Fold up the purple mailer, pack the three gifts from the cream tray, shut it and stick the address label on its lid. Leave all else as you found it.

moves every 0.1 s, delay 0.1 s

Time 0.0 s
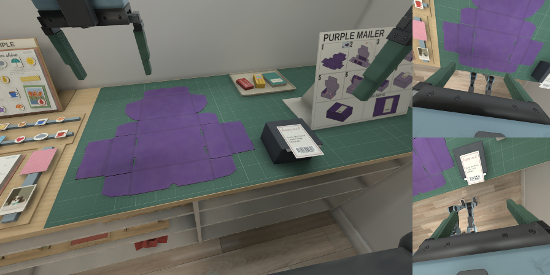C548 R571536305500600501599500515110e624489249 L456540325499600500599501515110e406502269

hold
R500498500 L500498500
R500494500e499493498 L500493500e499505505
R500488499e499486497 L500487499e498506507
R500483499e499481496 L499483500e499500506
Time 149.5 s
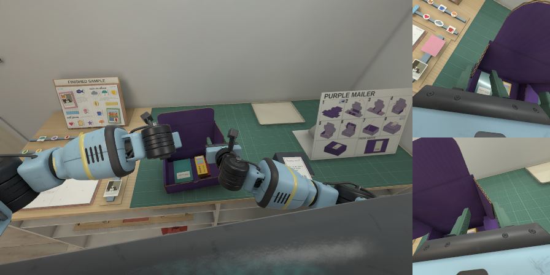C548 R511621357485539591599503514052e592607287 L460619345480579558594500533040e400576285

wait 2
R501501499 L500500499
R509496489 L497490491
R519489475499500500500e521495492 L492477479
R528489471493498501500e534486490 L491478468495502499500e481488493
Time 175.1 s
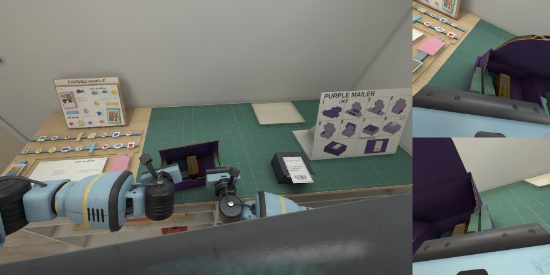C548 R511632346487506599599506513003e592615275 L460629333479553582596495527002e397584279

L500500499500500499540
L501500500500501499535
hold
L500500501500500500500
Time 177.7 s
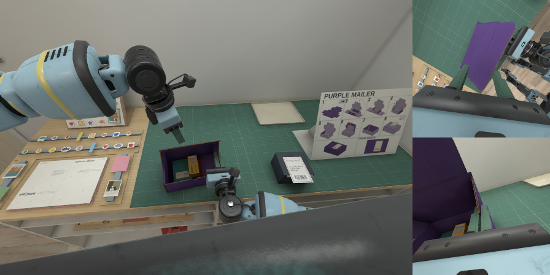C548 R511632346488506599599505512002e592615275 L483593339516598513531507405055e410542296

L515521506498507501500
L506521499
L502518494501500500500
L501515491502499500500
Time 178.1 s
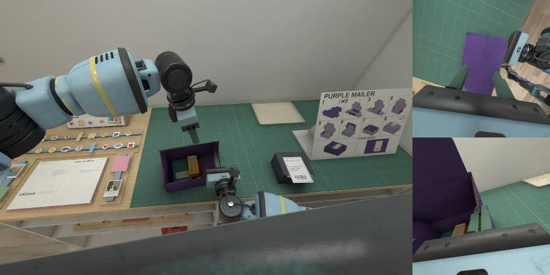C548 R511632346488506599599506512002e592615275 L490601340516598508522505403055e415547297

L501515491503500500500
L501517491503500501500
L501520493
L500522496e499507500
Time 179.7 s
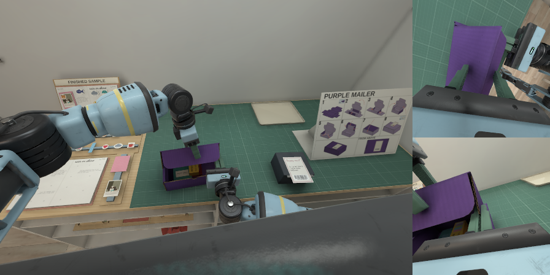C548 R512633346488508599599505511002e592615275 L490621342520598492522487403056e420560298

hold
hold
hold
R499497500501499501524 L499507499500502500492
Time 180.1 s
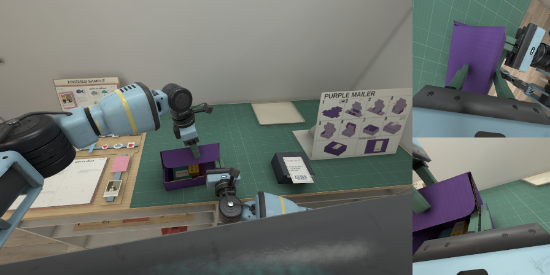C548 R511633346488508599599505511002e592615275 L490622342521597489522485404056e421560298

L500507499501504501500
R500500500 L501506499501503501500
R499499496
R503498480
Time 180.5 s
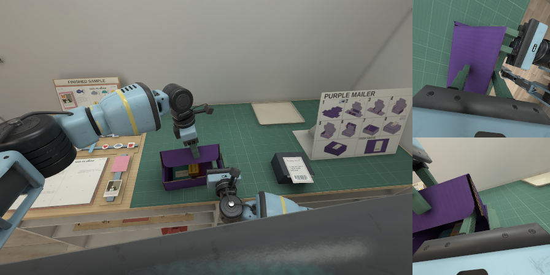C548 R512633346488507599599505512026e593615275 L489622342519598490518486403051e421560298

R509496463498499500500e516500484
R526491463494497499500e536488486
R544488475489494497500e555471490
R552487486487493496500e564457492 L499507501502500501500
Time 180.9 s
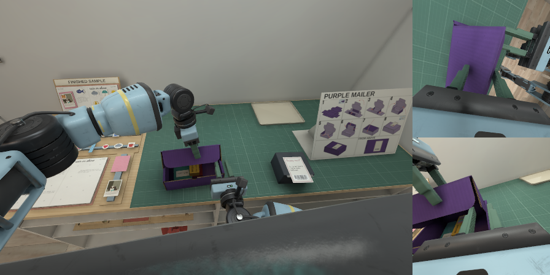C548 R519629334484513598599505515026e607610270 L490623342520597489518486403050e422561298

R551488492487493496500e560448494 L499507500502500501500
R536492496491495497500 L499507499503499500500
R515498499496498499500
hold
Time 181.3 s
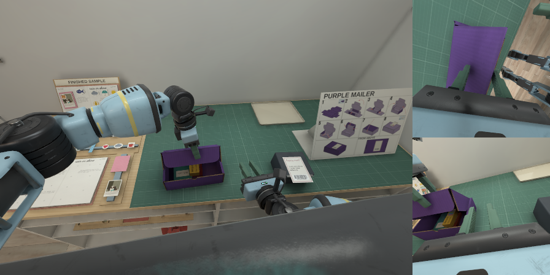C548 R537625331477529593597503523026e624594268 L490624341519598493518490402049e420561298

hold
L500500501500500500500
hold
R500500500
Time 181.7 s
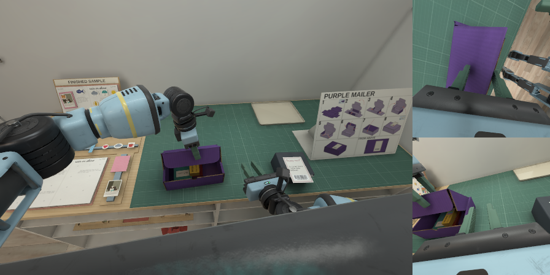C548 R537625330477529593597503523026e625594268 L490623341519598493517490402050e420561297

hold
hold
R507495481499500500500 L500503500498501500500
R513490467 L500503500496503500500
R513495488497500499500 L500504499
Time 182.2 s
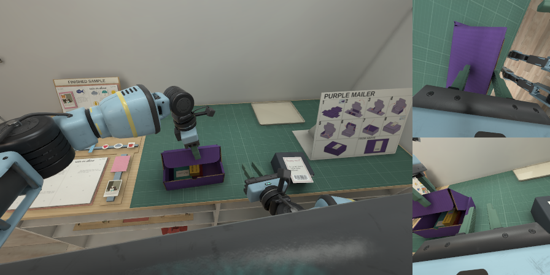C548 R539623325477530593597504523026e628592264 L491623341519598491516488402050e421561298

R510503517495500498500
R505505520 L500504500500501500490
L500505499501500500490
L501507496504500501500
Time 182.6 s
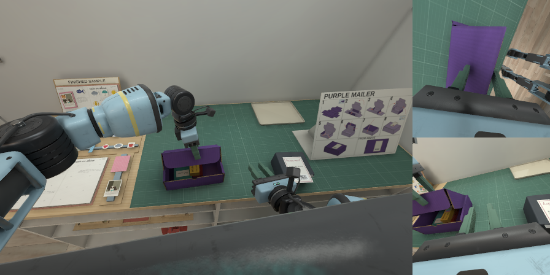C548 R543623328477534591597503523026e629588265 L490624341519598490515487402047e421561298

L501509494507500501508
L501512493510500501500
L501514492513500502500
L501515493515500502497
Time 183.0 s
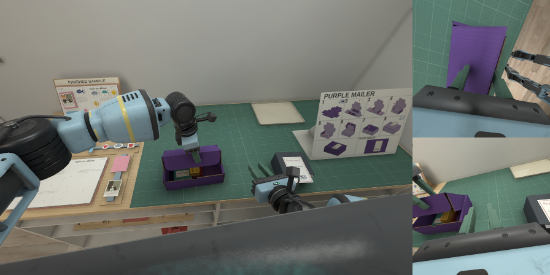C548 R542623328477534591597503523026e629589266 L491626339517599501515499401051e418561297

L501515493515500502500
L500515494514500502500
L500514495513500502508e497502499
L500513496511500502500
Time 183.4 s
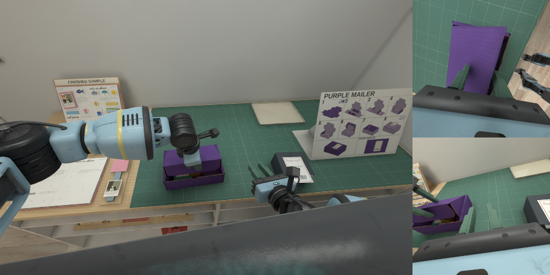C548 R542623328477534591597503523026e629589266 L491632336514596524515522404051e414563295

L500511496510500502500
L500511497509500502500
L500510498508500501500
L500506498
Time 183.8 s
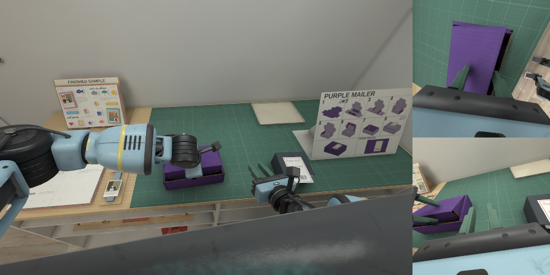C548 R543623328477534591597503523026e629588265 L491637335511590542514540409051e414565295

L500503499501500500500
hold
hold
R500500500500500500504 L501501495498500500512
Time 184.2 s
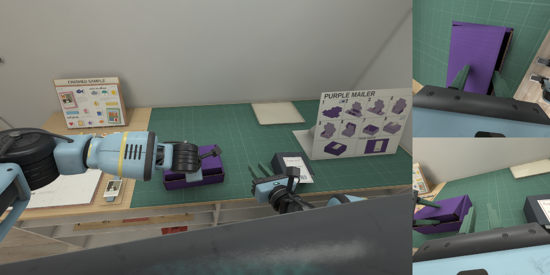C548 R543623328477534591597503523026e629588265 L491638334511589544513543411051e414566295

L502500491497500500500
L502501492495500499500
L501503496493500499500
L500504497487500498500
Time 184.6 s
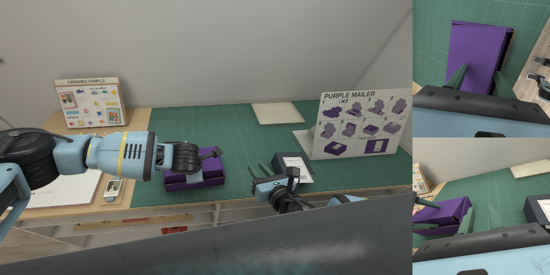C548 R543623328477534591597503523030e629588265 L492638332511591541514539409063e414566295

R503501499500499498500 L500505496482500497500
R514504492502497488500 L501506496479500497500
R526507484504496477500 L501506498479500497500
R535510479506494470500 L501506499483500497500
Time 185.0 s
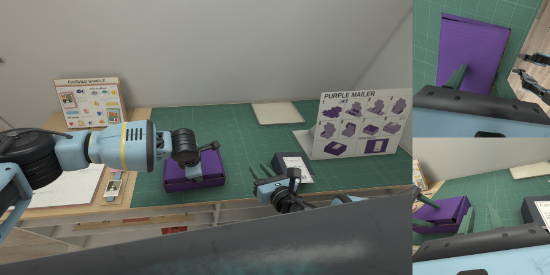C548 R547624325479535591596490526030e633584263 L492640330515598514515512402063e415567295

R539510476507493466500 L501506499488500498500
R541510476507493465500 L500507499492500499500
R541510477507493465500 L500508500
R541510477507493464500 L500507500498500500500
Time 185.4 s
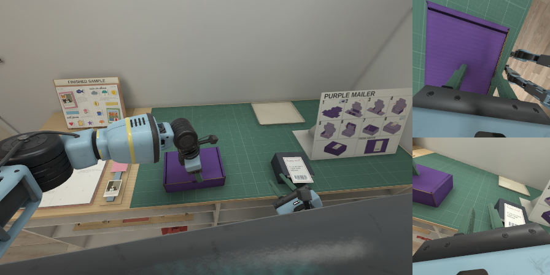C548 R562628316486535593579447532030e638575258 L492641330518598499515496401063e417569295

R541510476506493464500 L500508500
R540510477506493465500
R539511481507493466500 L500505499e500499500
R534514497506494470500 L497487499498500499500e494490501
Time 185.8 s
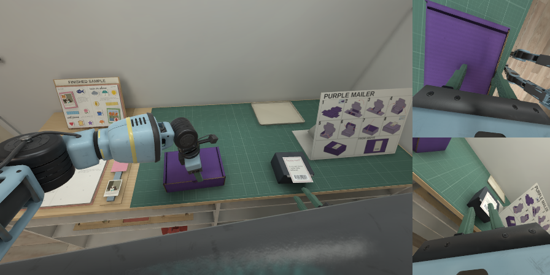C548 R582632304494530595529409531030e643564252 L492642331517598499515496401063e418568296

R526518514505496476500 L492469499499500498500e484483499
R513516525503498486500 L475465501501498494500e464484491
R503513527 L457476500502495490500e446492479
R498507517 L447486499502494488500e439499470
